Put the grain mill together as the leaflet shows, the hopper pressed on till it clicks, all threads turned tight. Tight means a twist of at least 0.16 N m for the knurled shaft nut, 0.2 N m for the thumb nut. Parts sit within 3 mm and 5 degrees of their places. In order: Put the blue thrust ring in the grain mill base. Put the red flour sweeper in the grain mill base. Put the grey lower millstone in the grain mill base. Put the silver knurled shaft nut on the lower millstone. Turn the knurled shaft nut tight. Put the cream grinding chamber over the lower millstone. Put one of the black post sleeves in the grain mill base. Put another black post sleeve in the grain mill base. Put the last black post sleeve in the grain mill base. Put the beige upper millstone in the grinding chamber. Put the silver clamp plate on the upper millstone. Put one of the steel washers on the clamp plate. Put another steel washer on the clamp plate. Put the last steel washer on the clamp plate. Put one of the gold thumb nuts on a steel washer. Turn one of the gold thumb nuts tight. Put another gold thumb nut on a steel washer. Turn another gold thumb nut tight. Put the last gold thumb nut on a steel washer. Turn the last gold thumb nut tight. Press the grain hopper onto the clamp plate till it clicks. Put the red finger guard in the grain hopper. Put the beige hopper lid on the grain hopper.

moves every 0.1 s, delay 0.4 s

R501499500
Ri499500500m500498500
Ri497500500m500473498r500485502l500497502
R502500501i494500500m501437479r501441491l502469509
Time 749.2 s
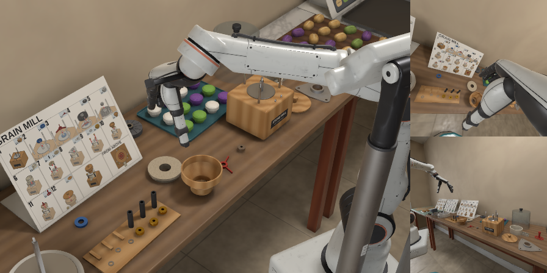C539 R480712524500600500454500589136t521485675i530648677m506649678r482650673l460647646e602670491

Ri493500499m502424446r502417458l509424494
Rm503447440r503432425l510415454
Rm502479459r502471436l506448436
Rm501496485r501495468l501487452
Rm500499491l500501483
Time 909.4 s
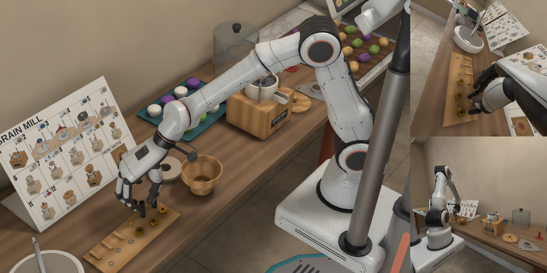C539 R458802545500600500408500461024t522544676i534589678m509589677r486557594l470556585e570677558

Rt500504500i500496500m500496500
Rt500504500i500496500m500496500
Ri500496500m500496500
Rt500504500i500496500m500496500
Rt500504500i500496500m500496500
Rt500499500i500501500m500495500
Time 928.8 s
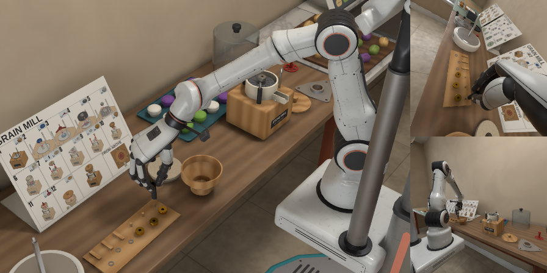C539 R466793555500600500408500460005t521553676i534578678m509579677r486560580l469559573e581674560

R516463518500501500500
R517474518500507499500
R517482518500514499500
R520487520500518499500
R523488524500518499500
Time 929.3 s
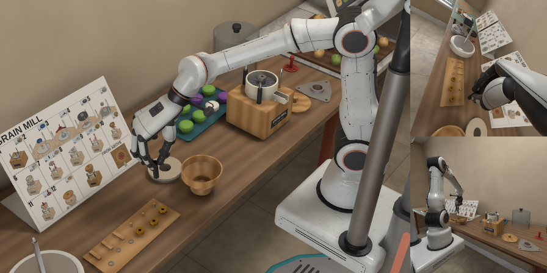C539 R469770559499600500408499460004t521553676i534578678m509579677r486561579l469559573e595671558

R527489530500518499500
R530490534500519499500
R533491536500519499500
R534492537501519499500
R534492537501519499500
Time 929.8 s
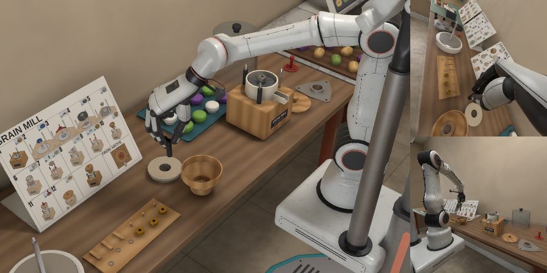C539 R480762570499600499401499487004t522553676i534578678m509578677r486561579l469559573e611670555

R533491536501519499500
R533491537501519498500
R534492537501519498500
R533492537501519498500
R533492536501519498500
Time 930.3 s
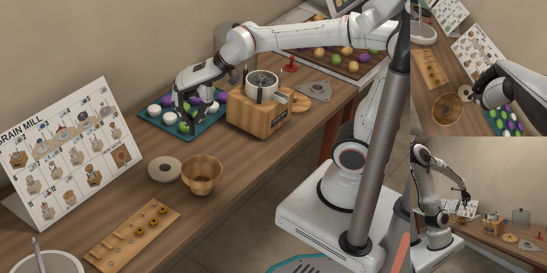C539 R497757589498600498402498522004t522553676i534578678m509578677r486561579l469559573e626672548

R533491536501518498500
R533491537501519499500
R533491537502519499500
R533492537502519498500
R533492536501519498500
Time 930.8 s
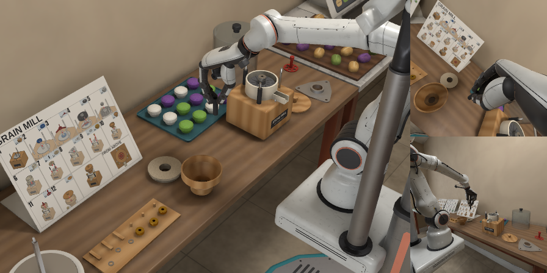C539 R514752608498600498416499555004t522553676i534578678m509578677r486561579l469559573e632675539

R533491537502519499500
R533491537502519499500
R533492536501519499500
R532492536502519499500
R533491537502519499500
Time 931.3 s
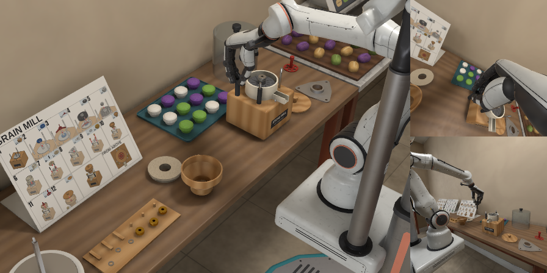C539 R532747628497600499441499580004t522553676i534578678m509578677r486561579l469559573e630677532

R533492537501519498500
R533492537501519498500
R532492536502519499500
R531492533502518499500
R523495525501517499500
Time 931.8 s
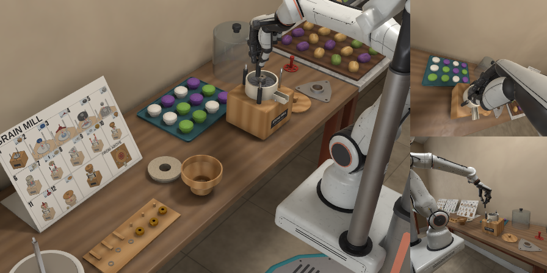C539 R549742647496600502472497596004t522553676i534578678m509578677r486561579l469559573e623675531

R514500516501514499500t501508498m500497499
R511506513501508498500
R510511511
R507517508501500499500
R504519504
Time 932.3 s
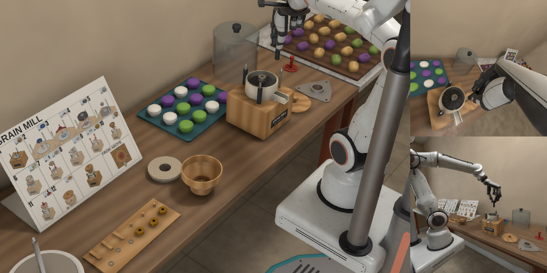C539 R563739662497600503502497600004t522553676i534578678m509578677r486561579l469559573e617673536

R502513501
hold
hold
hold
hold
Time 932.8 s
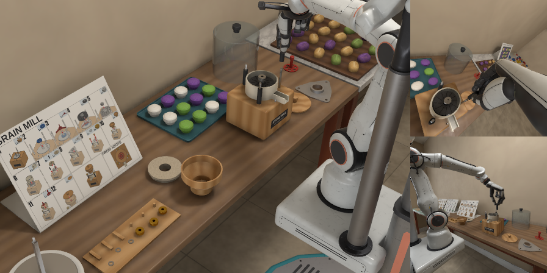C539 R567746668498600504509496600005t521552676i533578678m509578678r486561579l469559573e615672539

hold
R499500500
hold
hold
hold
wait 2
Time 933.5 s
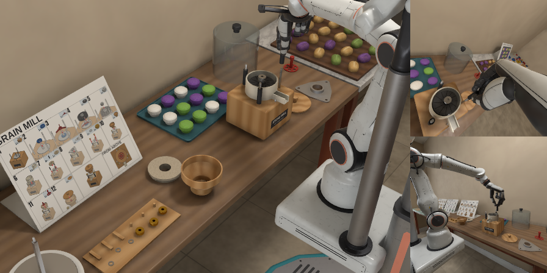C539 R567746668498600505509496600005t521552676i533578678m509578678r486561579l469559573e615672539

hold
R501507499
R501514499500500499500
R501516499
R500513500
R500512499
R500511500
R501512500
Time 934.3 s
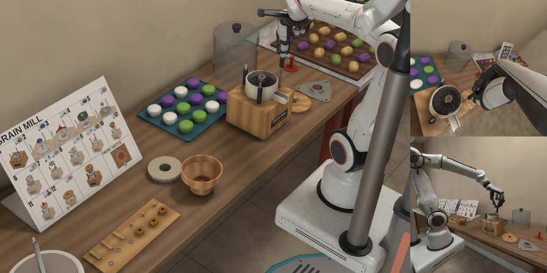C539 R567751667499600504509496600005t521552676i533578678m509578678r486561579l469559573e615672539

R501512500
R500512499
R500512499
R500512500
R500512500
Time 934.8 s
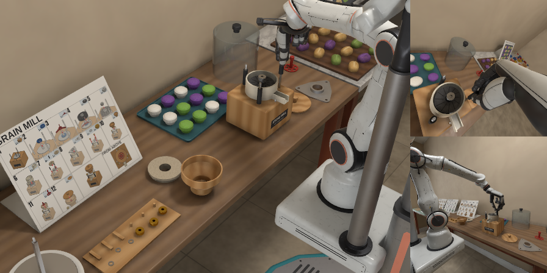C539 R568758667499600504509496600005t521552676i533578678m509578678r486561579l469559573e614672540

R500513499
R501512499
R500511499
R500511499
R500509500
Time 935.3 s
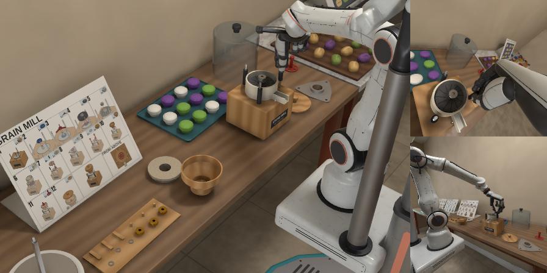C539 R568765667500600504508496600004t521553676i534578678m509579678r486561579l469559573e613671542

R500506500
R500503499t501506498i499494498
hold
Rt501505499i499495498m500498499
Rt501506499i499494498
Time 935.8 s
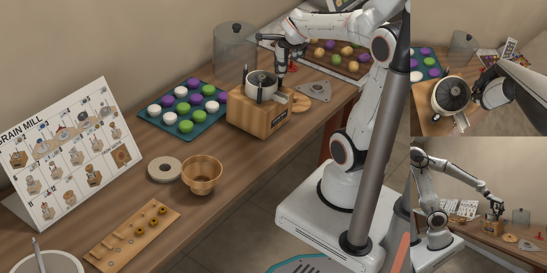C539 R568770667499600504509496600004t521553676i534578678m509579678r486561579l469559573e612671544

Rt501505499i499496499
Rt500502499i500499499m500499499
Rt500499500i500501500m500500499
Rt500498500i500501500m500501500
Rt500498500i499502500m500502500
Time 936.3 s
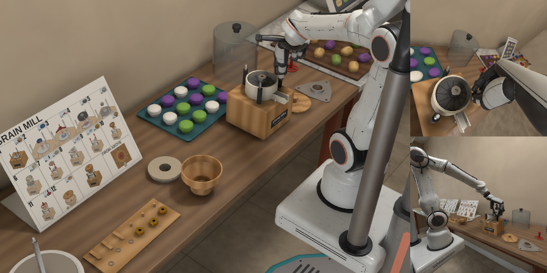C539 R568770667499600505509495600005t521553677i534578679m509579678r486561579l469559573e612671544

Rt500497500i499502500m500502500
Rt500496500i500504500m500504500
Rt500498500m500504500
Rr500500501l500500501
Ri500502500r500496504l500500504
R501499500r500497508l500499505
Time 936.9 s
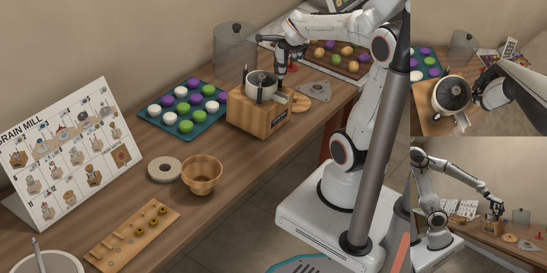C539 R567770667499600505509496600010t521550676i534581679m509582678r486561579l469559573e613671544

R501494500t500499500r500499506l501497508
R500488500r500500504
R500482500r500500503l500499503
R500479500r500500503l500500502
R500479500r500500503l501500502
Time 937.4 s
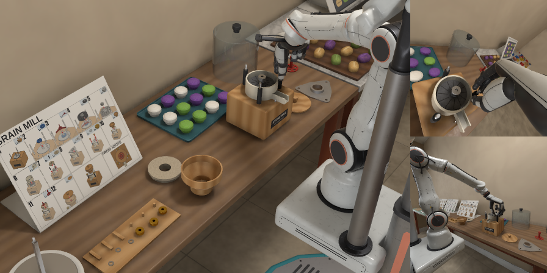C539 R568770667499600504509496600016t521548676i534586679m509586678r486557586l469558577e613671543

R500484500r500500503
R500491500r500500503l501499501
Rl500499501
Rr500500502
hold
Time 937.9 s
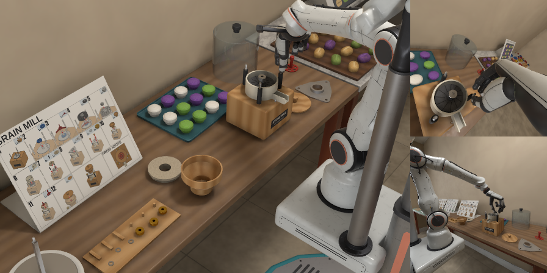C539 R567760667499600505509495600017t521547676i534586679m509586678r486558591l469556583e614672540

R500498500t500497500i500503499m500503500
R499487499t500492500i500508499m500508500
R497476497t500487500i500513500m500513500
R492474494t501484500i500516500m500516500
R487479490t501483500i500517500m500517500
R481487485499498500500t500482500i500517500m500517500
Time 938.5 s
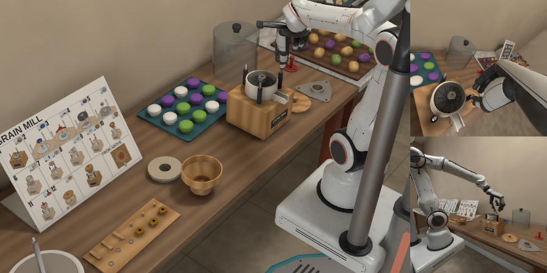C539 R567759667499600504509496600019t521546676i534586678m509586678r486558594l469555584e614672540

R475494481499497500500t500482500i500517500m500517500
R467500475498496500500t500482500i500517500m500517500
R461504471498495500500t500483500i500517500m500517500
R458505469498495500500t500483500i500517500m500517500
R458506468497496500500t500487500i500512500m500512500
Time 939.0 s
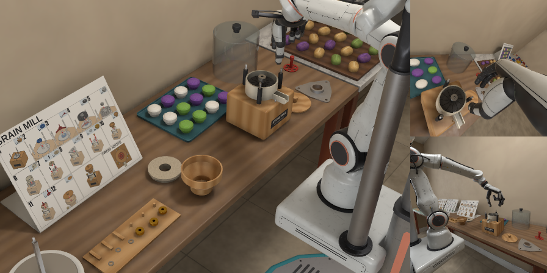C539 R562748663499600505508495600067t521523677i534611678m509611678r486558594l469555584e617672538

R457507468497496500500
R458510468497495501500
R458512468497495501500
R459514469497496501500
R459517469498496501500
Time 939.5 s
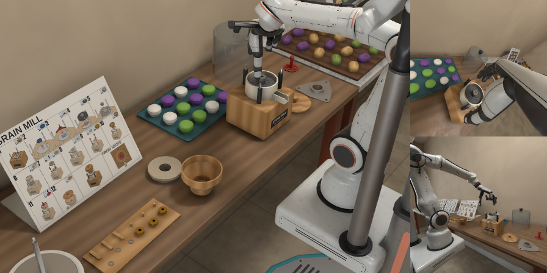C539 R539749646500600503500497600124t521494677i534639678m509639678r486558594l469555584e621672544

R460520470498495501500
R461522470498496501500
R462525471499496501500
R463527471499496501500
R464528472499496501500
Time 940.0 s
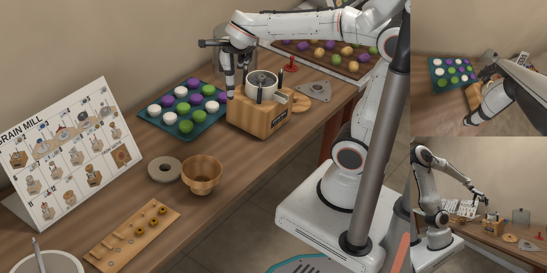C539 R518756630500600501493499600126t521492677i534640678m509640678r486558594l469555584e616671551

R464530473499496501500
R464530473499496501500
R465530473499496501500
R465530473499496501500
R468529476499496501500
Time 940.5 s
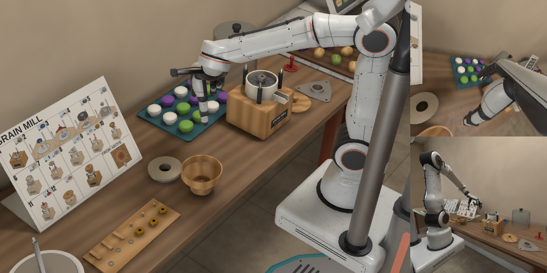C539 R496771613501600501485499599126t521492677i534640678m509640678r486558594l469555584e597670558

R471529478499496501500
R478530484
R486532489
R493529495
R498525498
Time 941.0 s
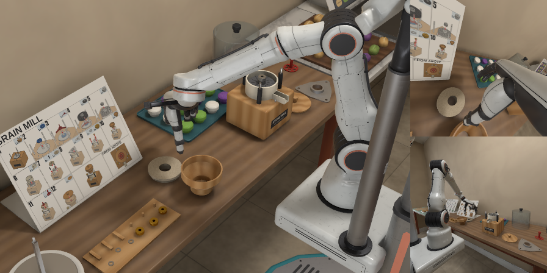C539 R479785600501600501479499598126t521492677i534640678m509640678r486558594l469555584e581673559

R501514499
hold
hold
R501499501
hold
